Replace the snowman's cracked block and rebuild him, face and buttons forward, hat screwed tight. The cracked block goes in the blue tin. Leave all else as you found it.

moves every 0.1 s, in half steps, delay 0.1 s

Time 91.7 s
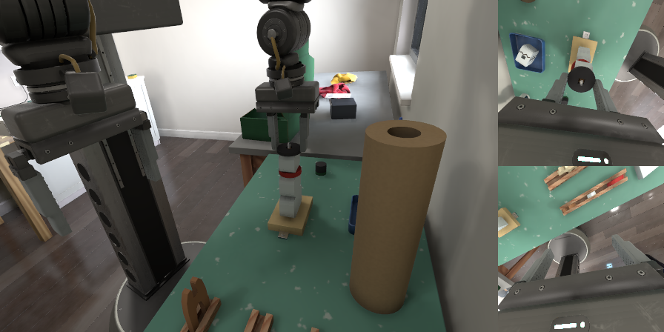C528 R453547322500600500441500419110e412466282 L515564381500600500408500540049e540465428

hold
hold
L498492501
L500480500e502480499
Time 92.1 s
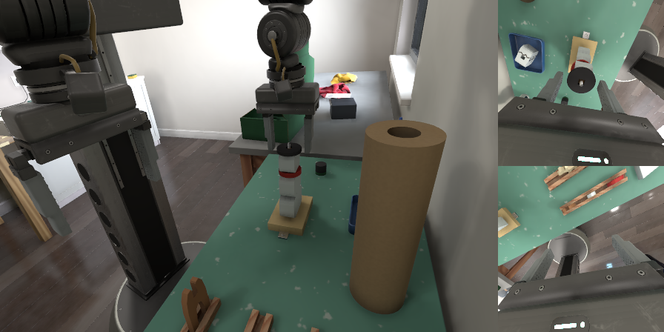C528 R454547322500600500441500419110e412466282 L515564381500600500408500540066e540466428

L504466505e505466504
L508458514e512466516
L520470532e521476534
L532498554
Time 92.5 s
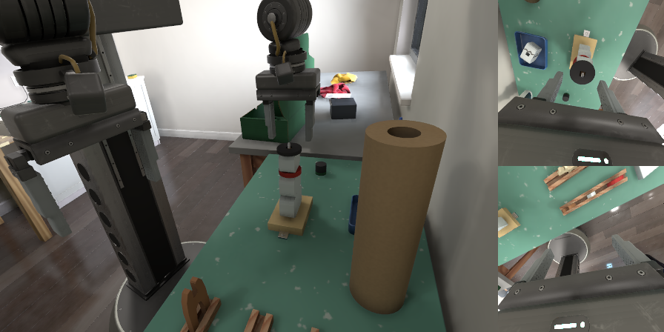C528 R453548322500600500441500419110e412466282 L516557382500600500408501540066e541460429

L546522573500498500485
L552538586
L554542589
L556542591
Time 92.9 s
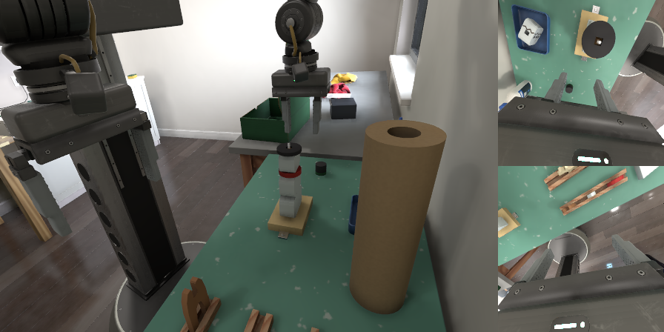C528 R454547322500600500441500419110e412466282 L524561395500600500408501539051e548462443

L554544589500498500500e522518587
L553548588
L550560580
L542576571
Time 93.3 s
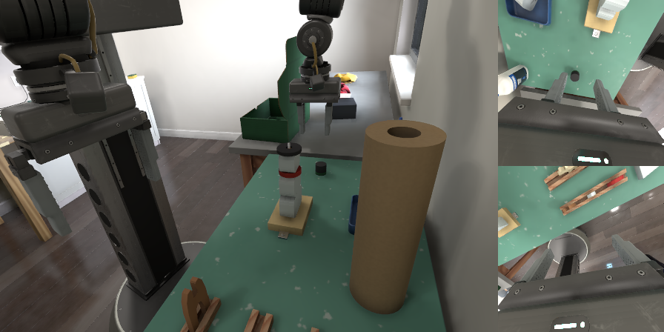C528 R454547322500600500441500419110e412466282 L537572415500600500408500539051e552466461

L533588555
L521590537e491554515
L512578519
L505556506
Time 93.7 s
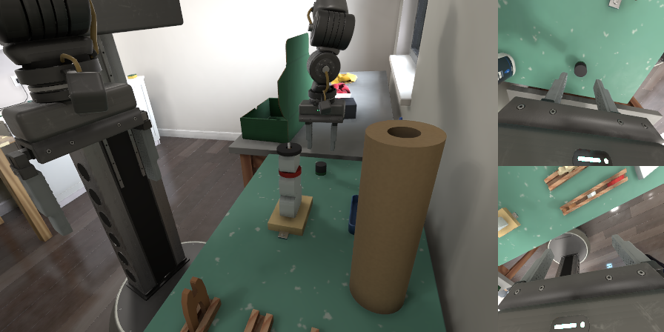C528 R454547322500600500441500419110e412466282 L543589426500600500408500539051e552476470

L501532502500498500500
hold
hold
hold
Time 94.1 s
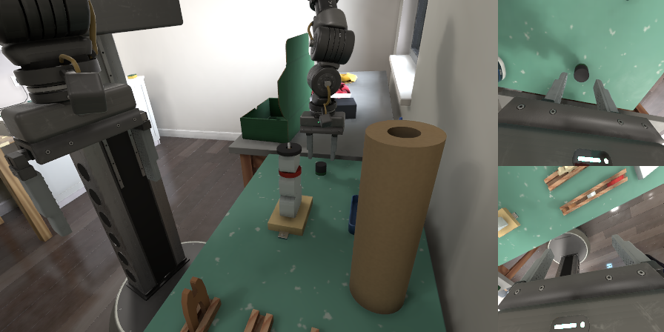C528 R454547322500600500441500419110e412466282 L543595426500600500407500538051e550482469

hold
L499508498
L499520498
L498536501
L500546500
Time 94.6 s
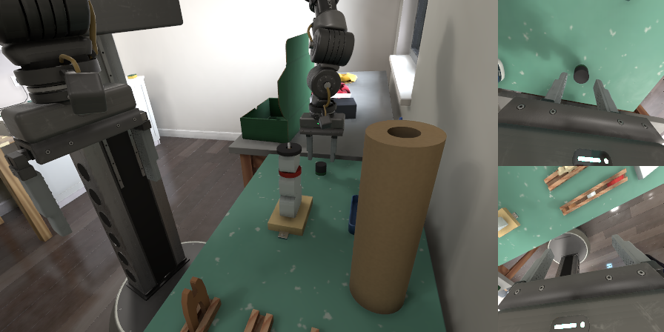C528 R454547322500600500441500419110e412466282 L543597426500600500407500538051e550483469

L500540500
L500528500500502500460
L500514500499502498460
L500506500499500498460
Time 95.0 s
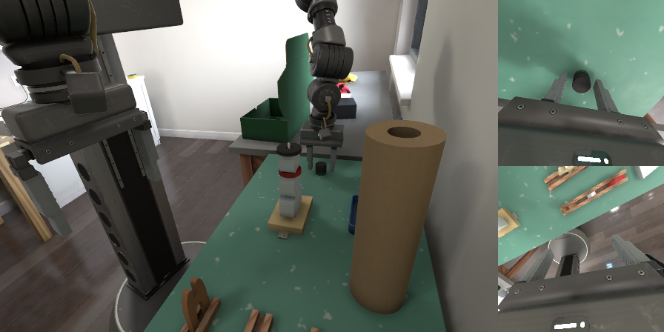C528 R454547322500600500441500419110e412466282 L543604426500600500407500538051e548489467

L500500500500500500461
hold
L500498500500500500500
L500496500
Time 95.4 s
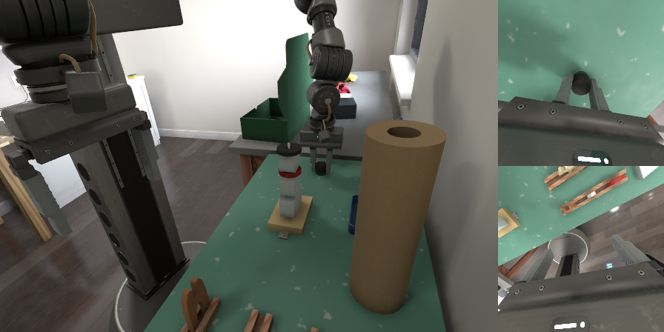C528 R454547322500600500441500419110e412466282 L543606426500600500408500539030e548490467

L500486500
L499472498
L498444497500498500500e515458506
L495420494500494500500e519442508
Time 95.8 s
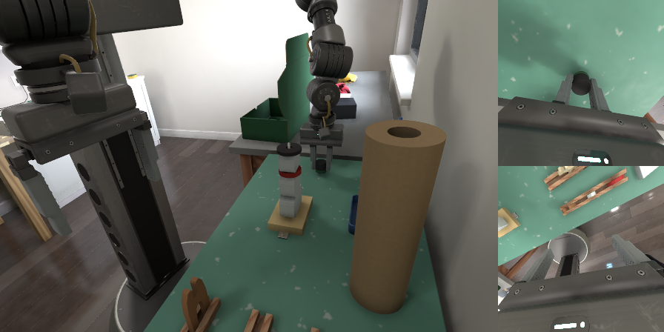C528 R454547322500600500441500419110e412466282 L543604426500600500408500539030e548488468

L489404483500488500500
L479400470501480502500
L470406455501470502500
L465414441501462502500
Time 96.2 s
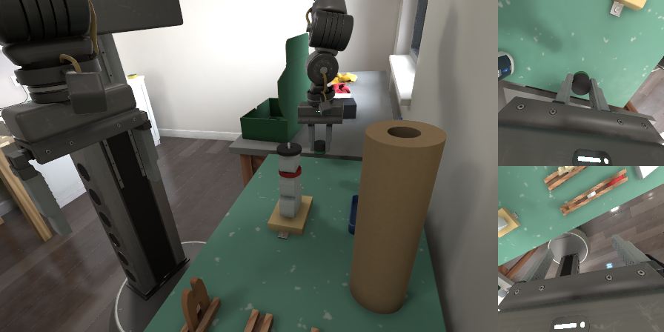C528 R454547322500600500441500419110e412466282 L541585422500600499405501531030e552476469

L458426429500456500500e496462437
L451434421500450500500
L449440421500448500500
L450440420500448500500
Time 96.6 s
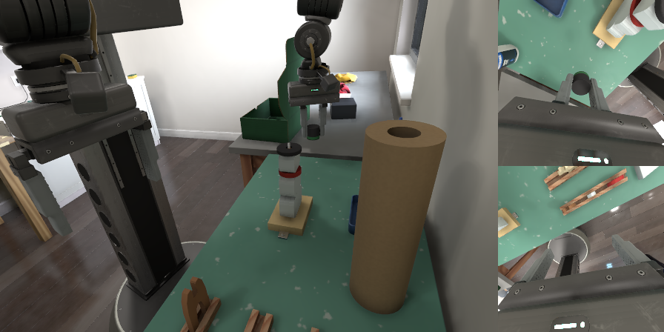C528 R454547322500600500441500419110e412466282 L533569409500600500400500501030e552468458

L450440420500448500500
L451440421500448500500e474466421
L452444426500450500500e469448418
L457452432500456500500e469456431
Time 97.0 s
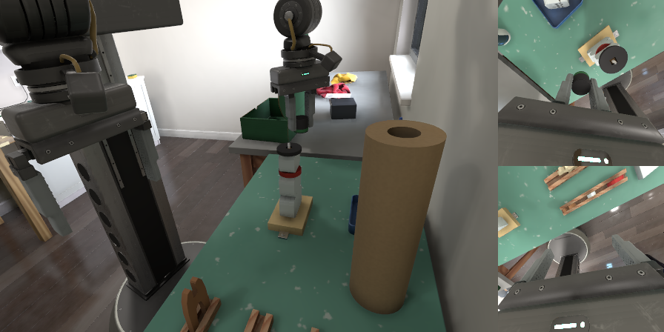C528 R454547322500600500441500419110e412466282 L522557393501600500406500465030e547463442

L467478447498466501500e475484446
L479504466498476501500
L489522483498486501500
L498526494
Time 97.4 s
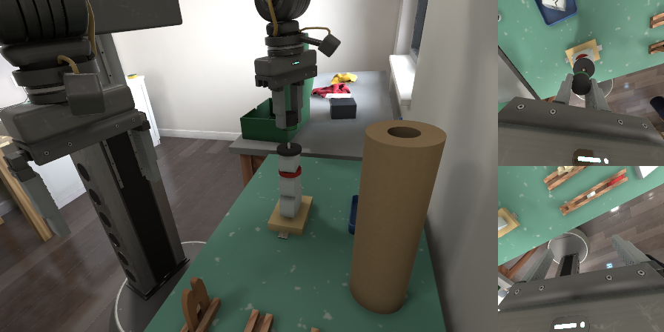C528 R453548322500600500441500419110e412466282 L515551381501600500418500442030e542458430

L500520500
hold
hold
hold
